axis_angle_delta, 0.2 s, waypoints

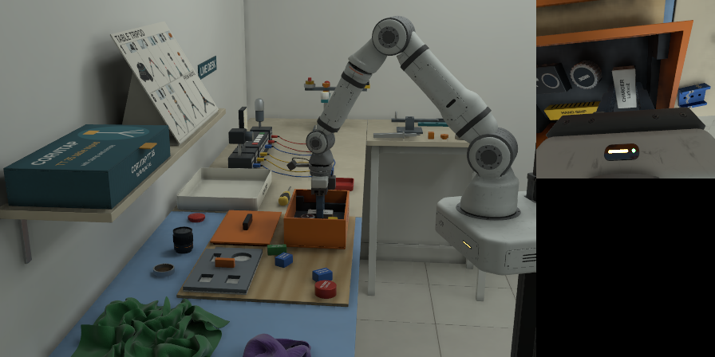R 449 -290 45, 0 0 -100, -32 -95 0, 35. Base. Camera 923 1564 743, -16 -94 -29, -98 17 -2

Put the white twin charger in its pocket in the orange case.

position: 0.0 0.0 -0.1; rotation: 0.91 0.41 0.02 0.4; gripper: 4.5
base: 0.0 0.0 0.0
